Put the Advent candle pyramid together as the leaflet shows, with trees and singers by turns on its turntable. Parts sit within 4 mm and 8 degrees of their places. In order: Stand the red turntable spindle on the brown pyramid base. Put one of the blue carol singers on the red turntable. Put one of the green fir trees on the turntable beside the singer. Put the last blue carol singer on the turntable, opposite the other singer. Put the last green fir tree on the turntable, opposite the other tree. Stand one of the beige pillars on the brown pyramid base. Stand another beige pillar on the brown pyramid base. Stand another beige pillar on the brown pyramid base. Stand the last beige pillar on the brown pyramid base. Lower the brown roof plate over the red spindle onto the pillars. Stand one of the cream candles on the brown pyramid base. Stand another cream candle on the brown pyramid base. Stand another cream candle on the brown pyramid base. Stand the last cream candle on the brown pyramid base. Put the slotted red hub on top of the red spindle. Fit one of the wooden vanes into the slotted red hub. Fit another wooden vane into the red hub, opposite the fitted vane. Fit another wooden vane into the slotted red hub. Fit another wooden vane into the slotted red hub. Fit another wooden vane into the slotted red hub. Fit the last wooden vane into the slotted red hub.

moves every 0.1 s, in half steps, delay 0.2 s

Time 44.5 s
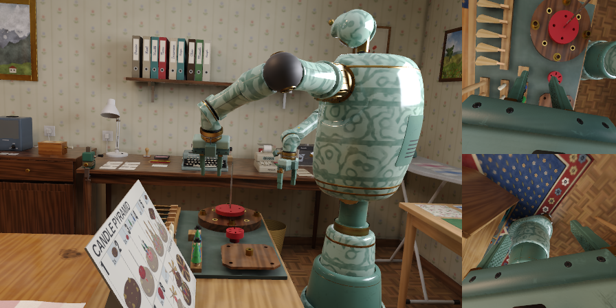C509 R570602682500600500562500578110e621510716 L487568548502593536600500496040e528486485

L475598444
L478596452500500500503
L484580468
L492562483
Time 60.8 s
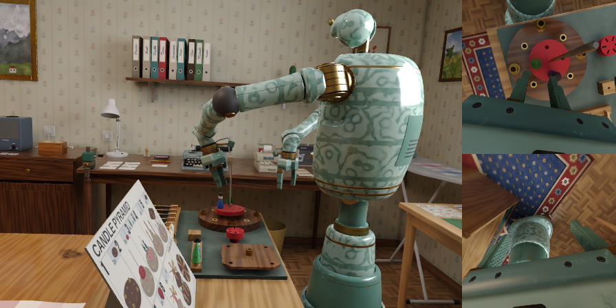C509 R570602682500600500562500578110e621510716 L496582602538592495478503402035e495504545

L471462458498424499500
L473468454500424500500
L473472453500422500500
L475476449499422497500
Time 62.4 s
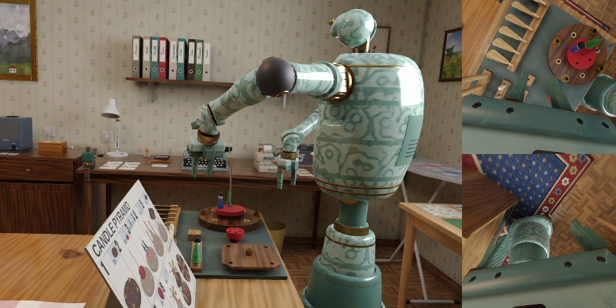C509 R570602682500600500562500578110e621510716 L479566555480592533587502549038e527488486

L492516432500422500503
L493520433500424500500e550496472
L496524432499422497500e547502473
L499528431501422498500e537496482
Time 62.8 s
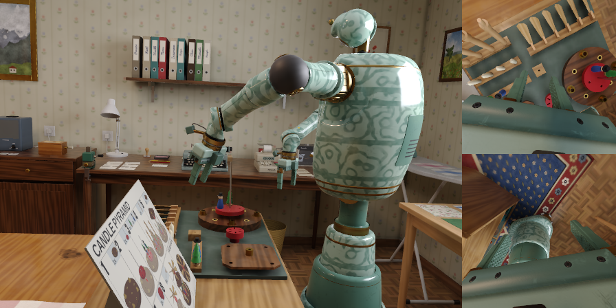C509 R570602682500600500562500578110e621510716 L478569540466592517547501588041e533487482

L501530430500422500500e532494484
L501534430500422500500e526500488
L502538433500424500500e517502492
L505548432500422500500e510504493
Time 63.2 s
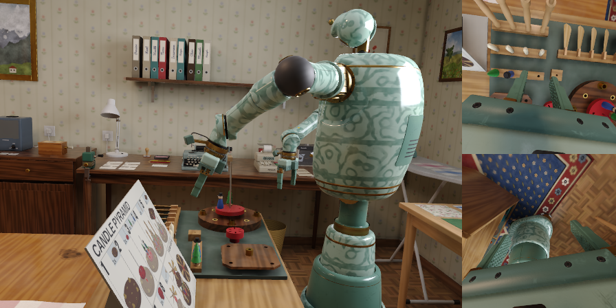C509 R570602682500600500562500578110e621510716 L478574527462592499498500600041e535487481

L509554434500422500500e503504499
L510564441500424500500e488504508
L510570450500428500500
L505562469500444500500
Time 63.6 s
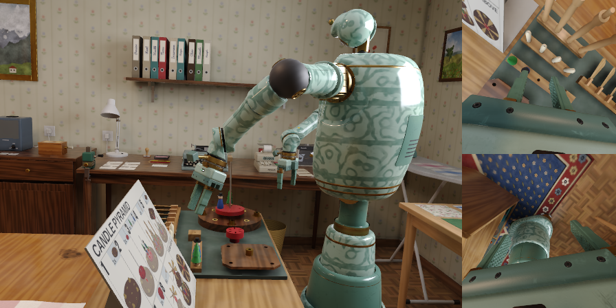C509 R570602682500600500562500578110e621510716 L480586511470593477438499579041e529489484

L503550484500460500500
L501528494500480500500
hold
L499502502
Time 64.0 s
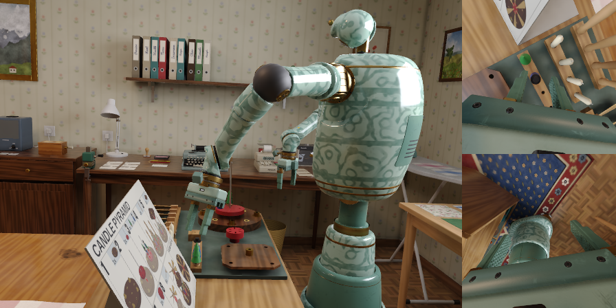C509 R570602682500600500562500578110e621510716 L481596506478593470418499557041e523492489

hold
L497506501
L499524502499498497500
L502544501499498497495
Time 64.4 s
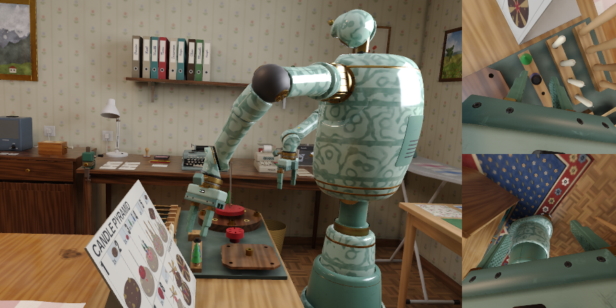C509 R570602682500600500562500578110e621510716 L481596506478593469417499556041e522492489

L500556500
L499558502500500500493
L499552502
L499542502e500516504
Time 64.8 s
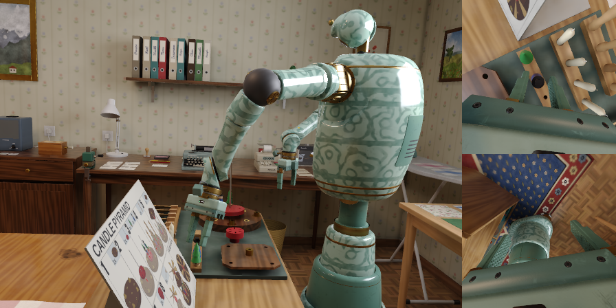C509 R570602682500600500562500578110e621510716 L482607506480593469417500555034e515496496

L498524499
L499510497500500500466
hold
L497502503
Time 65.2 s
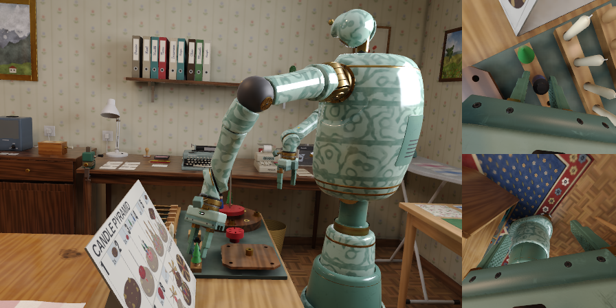C509 R570602682500600500562500578110e621510716 L482612506480593469417500555022e514499498

hold
L497500501
L497488501
L497478501
L497476503500502500500
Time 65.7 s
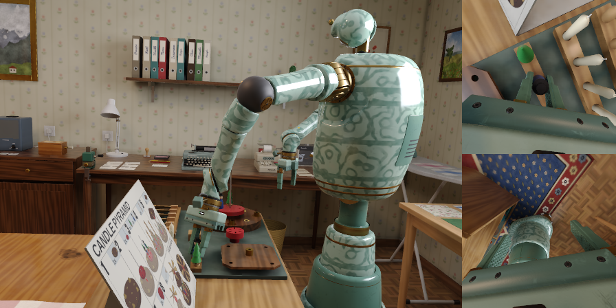C509 R570602682500600500562500578110e621510716 L482612506480593469417500555022e514498498

L498480504500504500500
L499480506500508500500
L500476515500512500500
L506464536500522500500
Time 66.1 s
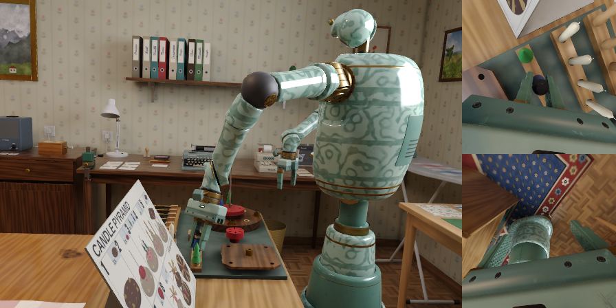C509 R570602682500600500562500578110e621510716 L482606507479593470418500557022e517495494

L514456561500534500500
L523454588498548499500
L528460607498558499500
L532476621500566500500
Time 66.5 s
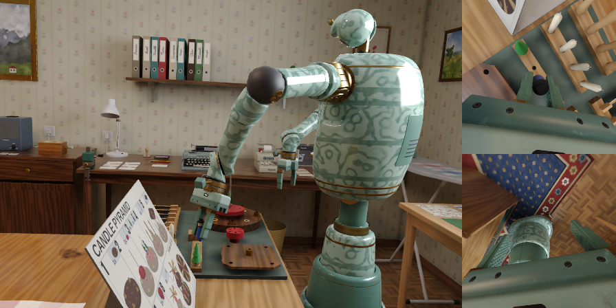C509 R570602682500600500562500578110e621510716 L485597516473593475431500572022e520492491

L534492626500570500500
L538500628501574498500
L539504626501574498500
L540508624503572499500e471518535
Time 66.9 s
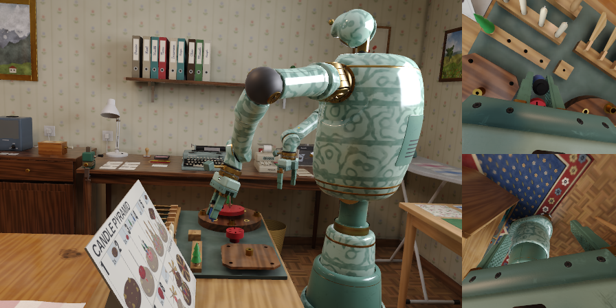C509 R570602682500600500562500578110e621510716 L492592541464593490474500597022e515496496

L541508625503572499500e468522545
L541508625500568500500e468526551
L543510621500564500500e469530558
L539510615501556498500e471526564
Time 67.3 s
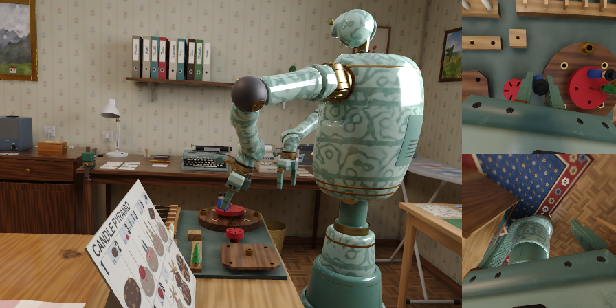C509 R570602682500600500562500578110e621510716 L502593568464593510527500596022e506502509

L535512604501546498500e475524563
L528512579501532498500
L517510550500518500500
L507508523500508500500
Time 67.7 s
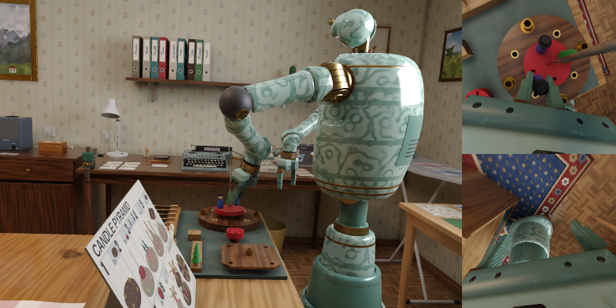C509 R570602682500600500562500578110e621510716 L510594589470593522559500581022e501507522

L500506509
hold
hold
hold
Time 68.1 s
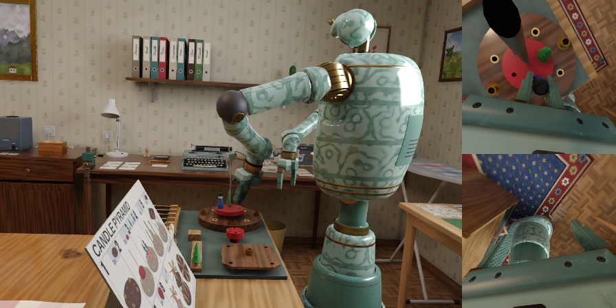C509 R570602682500600500562500578110e621510716 L513595596472593525566500575022e500509527

hold
L498504499
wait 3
L497506501499500497500
L497512501497500497500
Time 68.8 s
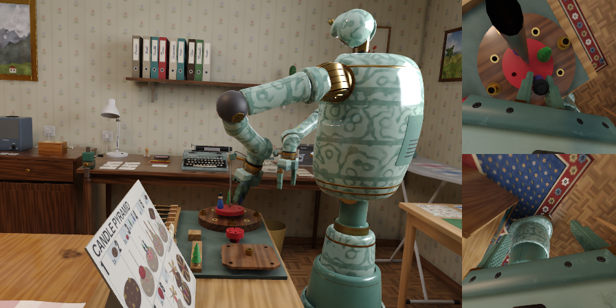C509 R570602682500600500562500578110e621510716 L513595595472593525566500575022e500509527

L498514504494500495500
L498516504
L497516501
L499514502
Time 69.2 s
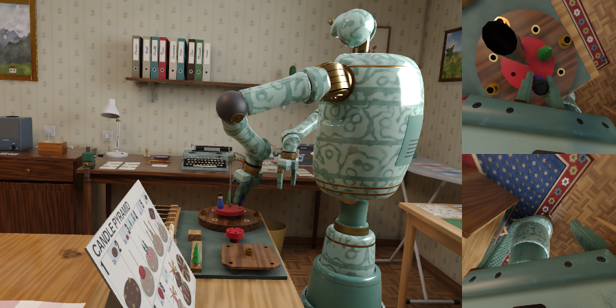C509 R570602682500600500562500578110e621510716 L513597596475594522566500575022e499509529

L499512502
L497512501
L497512501
L497512501
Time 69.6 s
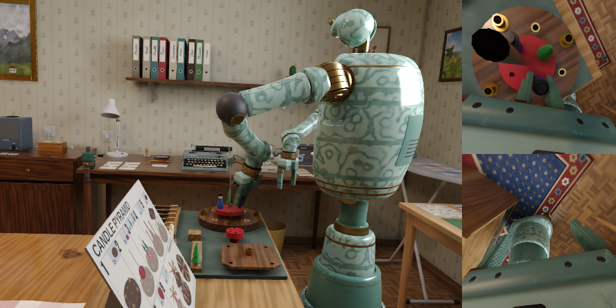C509 R570602682500600500562500578110e621510716 L513600596475594522566500575022e499511530

L497512501
L497512501
L497512501
L497510501
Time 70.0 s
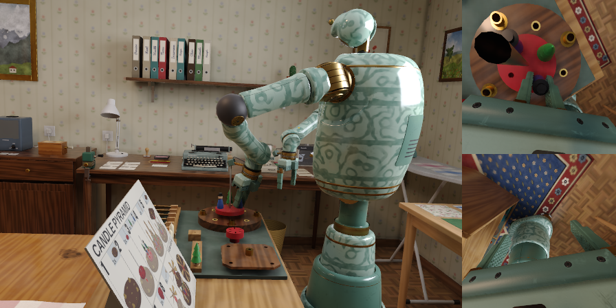C509 R570602682500600500562500578110e621510716 L513601596475594522566500575022e500512530

hold
hold
L496506500
L496504500500500500510
hold
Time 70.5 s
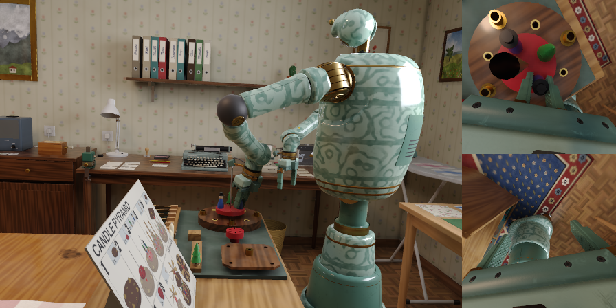C509 R570602682500600500562500578110e621510716 L513602596475594522566500575022e500512530

hold
hold
L500500500
L507488494
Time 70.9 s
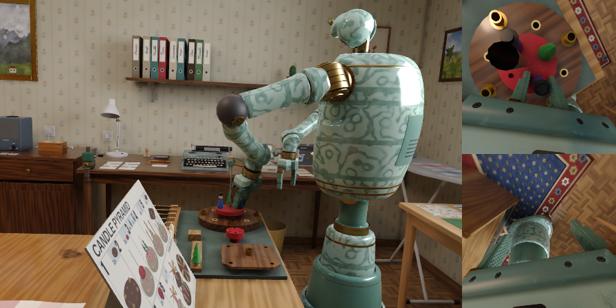C509 R570602682500600500562500578110e621510716 L513602596474594522566500575032e500512530

L516474485
L522464471e507476457
L526464459498498499500
L522476444498490499500
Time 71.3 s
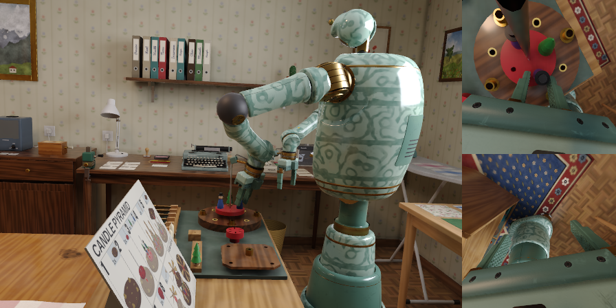C509 R570602682500600500562500578110e621510716 L516596592474594522566500575032e500509526

L511494428500480500500
L494512413502468501500
L473522406500458500500
L452512403499448502500
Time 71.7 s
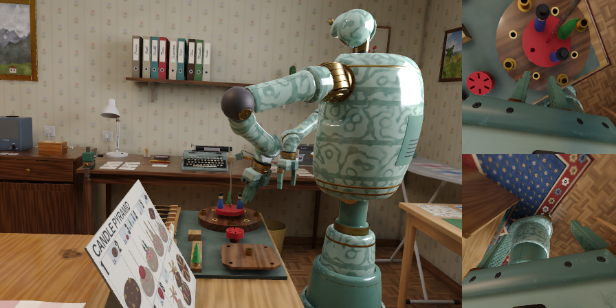C509 R570602682500600500562500578110e621510716 L519593577471594519554499584032e505506513

L435496402499442502503
L428486398499438502500
L430484393499434502505
L435486388498434504500
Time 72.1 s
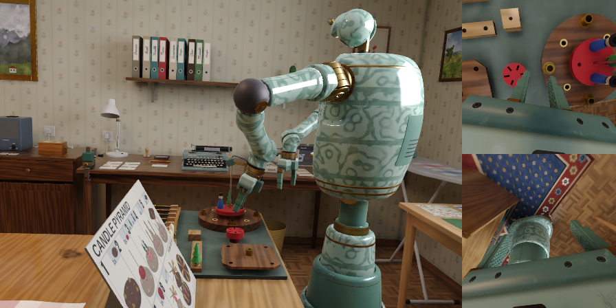C509 R570602682500600500562500578110e621510716 L507593556466594506515499599035e514498498

L440492386498436504504
L447500385499442502500
Re511496505 L452504381499450502500e559466454
L456508381499470502500
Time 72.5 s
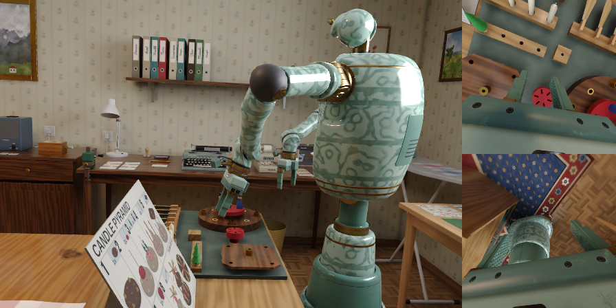C509 R570602682500600500562500578110e621510716 L495590534465593491473499596042e521492490

L460512382
L463516388
L466516401
L473514424
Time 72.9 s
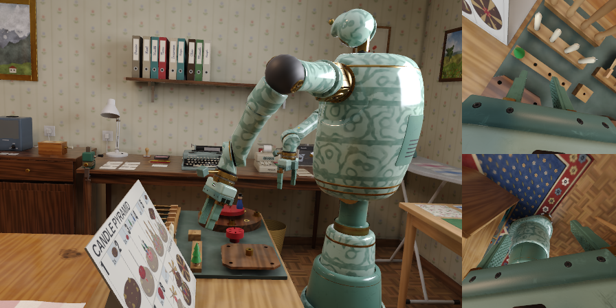C509 R570602682500600500562500578110e621510716 L485593506466593485456499590042e530486483

L483512450
L490508478
hold
L496500500
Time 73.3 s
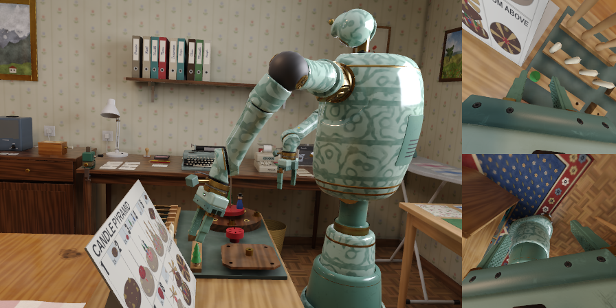C509 R570602682500600500562500578110e621510716 L482595494466593485456499590042e531485483

hold
hold
L497502501
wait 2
L497500503
